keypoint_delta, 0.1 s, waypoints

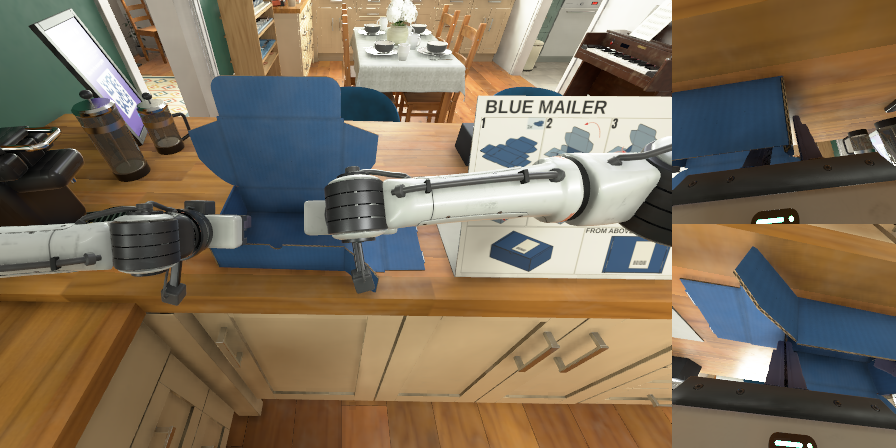R 20 388 387, 0 75 66, -100 0 -1, 2. L -205 399 407, 3 63 77, -100 0 4, 34. Base. Head 0 45. Camera 426, 0 71 71, 100 0 0

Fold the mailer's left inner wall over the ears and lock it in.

R500516500493506494502506494 L500501517500500500500500500 B500500500 E498499
